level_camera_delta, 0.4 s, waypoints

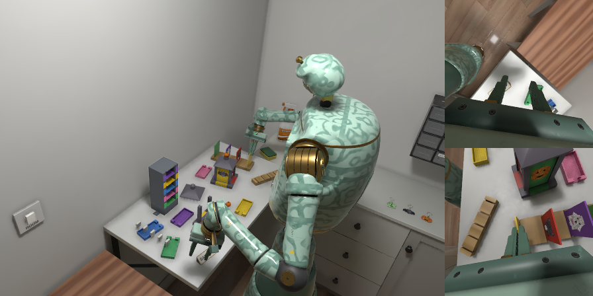R 222 989 1499, -22 86 -45, -91 -2 40, 1. L -16 961 791, -26 96 -1, -96 -26 7, 45. Base. Camera 1082, 4 54 84, 100 -7 0

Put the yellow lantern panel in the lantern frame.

R458387420500504500499 L500500500 B500500500
